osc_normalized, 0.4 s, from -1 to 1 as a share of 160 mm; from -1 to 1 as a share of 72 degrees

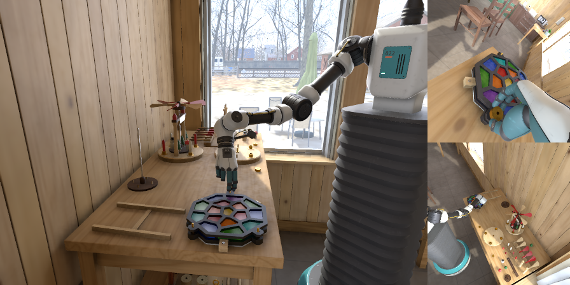R 589 -283 60, 0 0 -100, 59 80 0, 20, tips 15 29 124, 24 64 125, 6 65 124, -10 43 56, -22 42 51. Base. Camera 1182 373 489, -59 -75 -29, -79 62 0

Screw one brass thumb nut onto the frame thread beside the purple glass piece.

[0.000, -0.002, -0.023, 0.001, 0.001, -0.261, 0.88, 0.000, 0.000, 0.000, 0.000, 0.000, 0.000, 0.000, 0.000, 0.000, 0.000, 0.000, 0.000, 0.000, 0.000, 0.000, 0.000, 0.000, 0.000]
